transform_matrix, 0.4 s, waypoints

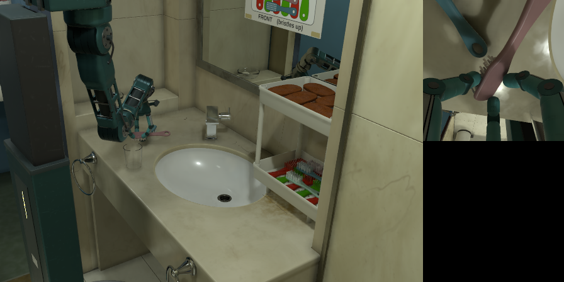R 371 268 69, -10 0 -99, -38 -93 4, 34, tips 0 -28 152, 20 12 151, -21 12 151. Base. Camera -467 -1214 855, 58 69 -43, 78 -63 3
matrix: 0.921 -0.376 -0.100 0.371 -0.379 -0.926 -0.004 0.268 -0.091 0.042 -0.995 0.069; gripper: 0.034; thumb: 0.000 -0.028 0.152; index: 0.020 0.012 0.151; middle: -0.021 0.012 0.151
base: 0.000 0.000 0.000

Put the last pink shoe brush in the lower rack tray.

matrix: 0.934 -0.347 0.087 0.445 -0.353 -0.853 0.386 0.274 -0.060 -0.391 -0.919 0.065; gripper: 0.020; thumb: 0.000 -0.015 0.148; index: 0.013 0.007 0.148; middle: -0.011 0.005 0.146
base: 0.000 0.000 0.001
